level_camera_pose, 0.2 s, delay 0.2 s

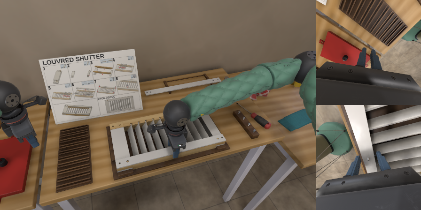R 64 683 447, 0 100 0, -28 0 96, 47. L -423 574 404, 0 100 0, 63 0 -77, 14. Base. Camera 736, 0 70 72, 100 -1 0
R516671362500600500472500596047 L394643351500600500563500423014 B500500500

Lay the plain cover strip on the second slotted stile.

R517659366500600500483500598047
